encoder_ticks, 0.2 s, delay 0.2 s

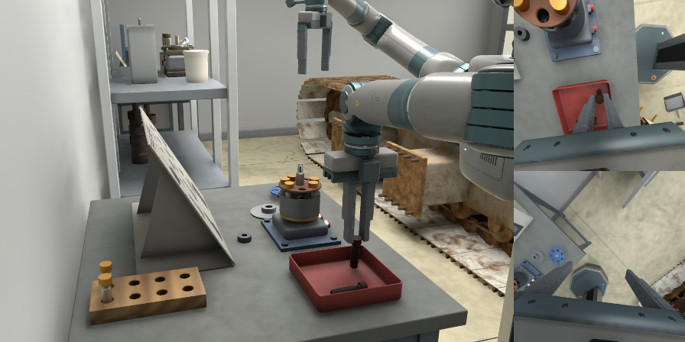R joints 145 69 -110 106 -62 114 -100, 441 -459 333, 0 0 -100, -64 -77 0, 128. L joints 105 46 -102 129 98 -83 3, 465 197 76, 0 0 -100, -98 -20 0, 21. Torso joints 640. Base. Camera 703 1032 470, -5 -95 -30, -100 6 -1
3693,2828,796,3250,1338,3347,906,128,3246,2571,888,3519,3159,1108,2088,21,640,0,0,2048

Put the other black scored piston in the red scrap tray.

3691,2828,795,3248,1337,3346,905,128,3237,2646,859,3544,3126,1113,2040,12,641,0,0,2048
